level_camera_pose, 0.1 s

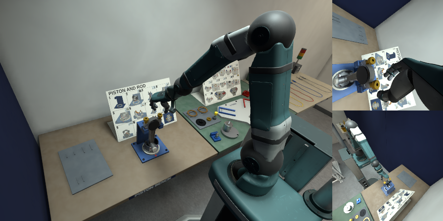R 30 572 747, 15 94 30, -89 0 46, 40, tips 15 19 124, 24 74 125, 6 74 125. Base. Camera 856, 6 61 79, 99 -10 0
R507643437515594530411500546040t500500500i500500500m500500500 B500500500

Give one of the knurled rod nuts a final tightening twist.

R508646437516594530411500546040m501500500
